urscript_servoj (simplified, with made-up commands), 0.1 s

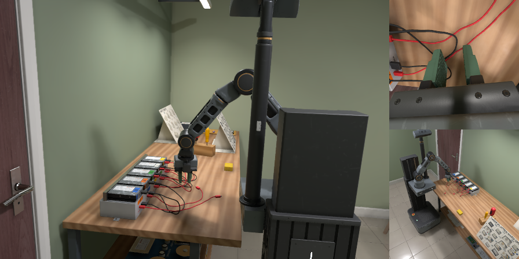R joints -79 33 110 -15 34 77, 171 435 125, 16 5 -99, 26 -96 0, 28. Torso joints 548. Base. Camera -1046 283 598, 98 9 -20, 10 -99 3
servoj([-1.3842, 0.5752, 1.9121, -0.2689, 0.5936, 1.3355])
rq_move(179)
set_torso([0.548])
set_base([0.000, 0.000, 0.0000])

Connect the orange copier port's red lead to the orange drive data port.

servoj([-1.3326, 0.5698, 1.9543, -0.3018, 0.6120, 1.6429])
